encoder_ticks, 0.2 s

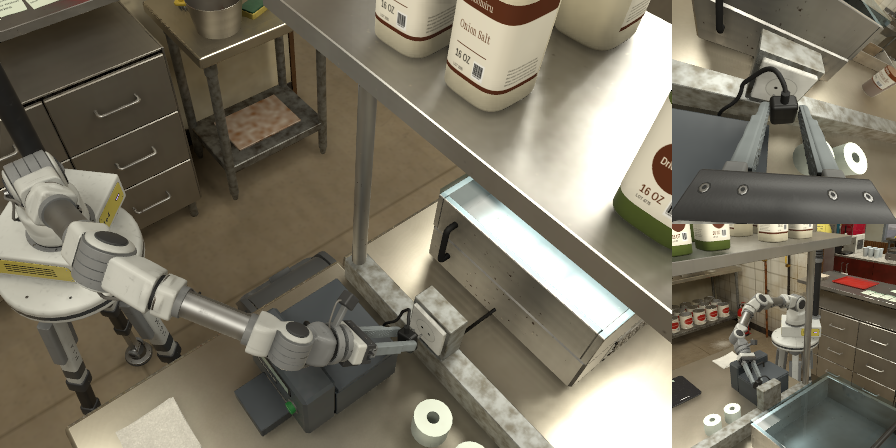R joints 45 72 51 48 9 40 84, 793 -202 1034, 75 43 -51, 63 -70 33, 37. Torso joints 312. Camera 748 -754 2051, -9 62 -78, 99 14 0
2563,2868,2627,2592,2149,2499,3001,37,312

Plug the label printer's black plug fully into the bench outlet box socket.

2559,2899,2635,2553,2192,2531,3061,0,312
